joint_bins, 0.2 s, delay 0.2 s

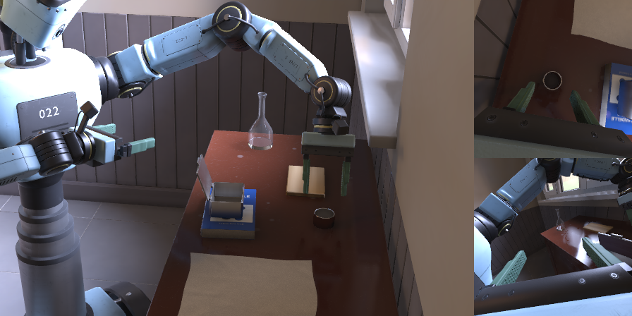R joints 87 33 -88 125 -42 17 -51, 279 105 1006, -24 96 -16, 97 24 1, 110. L joints -51 142 16 65 -17 54 -59, 585 404 912, 30 -29 -91, -70 -72 0, 70. Torso joints 150. Camera 1430 -524 1583, -70 57 -44, 62 78 2

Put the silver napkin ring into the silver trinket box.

127 128 128 128 128 128 127 255 117 127 139 127 115 121 138 161 129
